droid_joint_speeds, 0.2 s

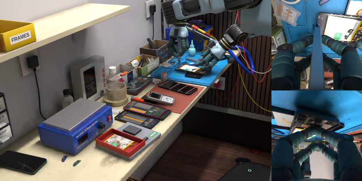R joints 18 44 -70 123 4 -49 -49, 379 -23 41, 54 47 -70, -66 75 -1, 0, tips 17 -9 128, 19 1 126, -19 5 130, -19 -5 129. L joints 71 3 -88 63 -110 91 -101, 495 8 87, -3 16 -99, -95 -31 -3, 7, tips 19 13 131, 19 -10 131, -19 -3 129, -19 7 131. Torso joints 691. Base. Camera -528 1255 645, 66 -62 -42, -70 -71 -5

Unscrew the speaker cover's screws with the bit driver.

[0.00, 0.00, 0.00, 0.00, 0.00, 0.00, 0.00, 1.00, 0.000, 0.000, 0.000, 0.000, 0.000, 0.000, 0.000, 0.000, 0.000, 0.000, 0.000, 0.000, 0.10, 0.11, -0.19, 0.27, -0.13, -0.28, -1.98, 1.00, 0.000, 0.000, 0.000, 0.000, 0.000, 0.000, 0.000, 0.000, 0.000, 0.000, 0.000, 0.000, 0.000, 0.000, 0.000, 0.00]
